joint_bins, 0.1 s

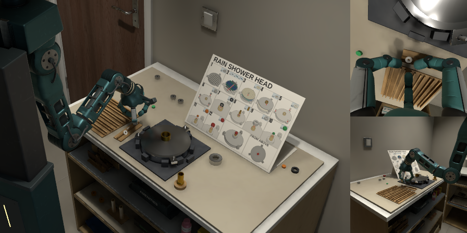R joints 14 3 118 -12 -77 -164, 448 -114 56, 10 -3 -99, -85 53 -10, 27, tips 0 -24 137, 18 10 135, -18 10 135. Torso joints 678. Base. Camera -820 -784 1171, 74 29 -61, 39 -92 3

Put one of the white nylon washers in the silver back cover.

128 127 123 126 133 131 50 128 128 128 128 128 128 128 128 128 128 128 128 128
